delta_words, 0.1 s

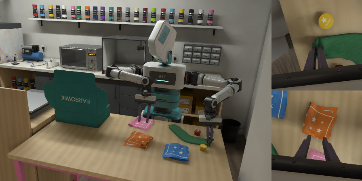R 74 635 1296, -5 98 -21, -97 0 26, 41. L 497 723 1218, 12 99 -3, -96 12 27, 7. Base. Camera 747, 1 32 95, 100 -4 0

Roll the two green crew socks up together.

R right 0 L left 5 up 5 away 1 tipnear 2 tipright 8 close 3 B500500500
